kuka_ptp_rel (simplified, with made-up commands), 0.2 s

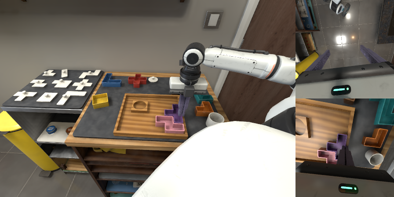R joints 105 102 -105 121 87 -91 -109, 297 -467 53, -1 0 -100, -78 -63 0, 2. L joints 11 112 -12 122 -72 79 -111, 323 417 127, 0 0 -100, -68 73 0, 128. Torso joints 359. Base. Head -48 40. Camera 127 -63 478, 52 -57 -64, -74 -67 0

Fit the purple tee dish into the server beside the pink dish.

R: PTP_REL {A1 -0.26, A2 0.03, A3 -0.26, A4 0.04, A5 -0.23, A6 0.46, A7 0.01}
R: GRIP(0.2)
